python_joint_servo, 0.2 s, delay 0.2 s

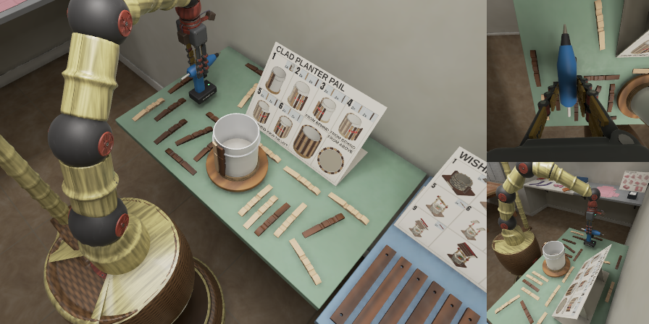R joints -28 20 20 79 0 61 -152, 598 302 168, 1 0 -100, 1 -100 0, 37. Torso joints 124. Base. Camera 23 -472 1001, 40 38 -83, 69 -72 0
arm.servo_j([-0.489, 0.350, 0.344, 1.375, -0.005, 1.057, -2.655])
arm.gripper.move(0.037)
torso.move(0.124)
base.move(0.000, 0.000, 0.000)

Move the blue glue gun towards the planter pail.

arm.servo_j([-0.494, 0.330, 0.374, 1.423, -0.004, 1.012, -2.732])
arm.gripper.move(0.030)
